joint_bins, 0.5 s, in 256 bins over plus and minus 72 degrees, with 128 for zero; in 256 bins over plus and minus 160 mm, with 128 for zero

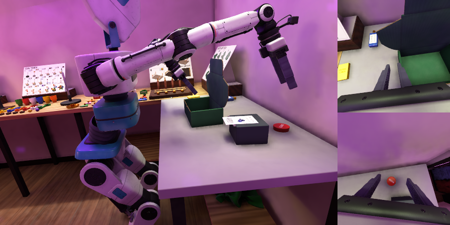R joints 106 5 -108 15 -81 81 -151, 738 -251 1016, 38 -13 -92, -34 -94 0, 90. L joints 117 40 -109 132 69 -76 95, 460 131 933, 57 -1 -82, -2 -100 0, 26. Torso joints 280. Base. Camera 260 -883 1170, 3 95 -32, 99 -7 -10

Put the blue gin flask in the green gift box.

128 128 128 128 128 128 128 179 130 149 128 100 151 133 74 175 128 128 128 128
